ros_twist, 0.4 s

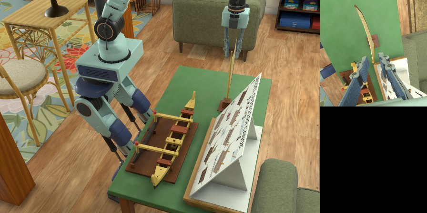R 550 62 293, 0 -2 -100, 100 1 0, 28. Base. Camera 720 -1133 1001, -30 71 -64, 94 35 -6

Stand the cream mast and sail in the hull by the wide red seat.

twist: {linear: {x: 0.000, y: 0.001, z: -0.009}, angular: {x: 0.00, y: -0.01, z: 0.00}}
gripper: {position: 0.028}
cmd_vel: {linear: {x: 0.000, y: 0.000}, angular: {z: 0.000}}
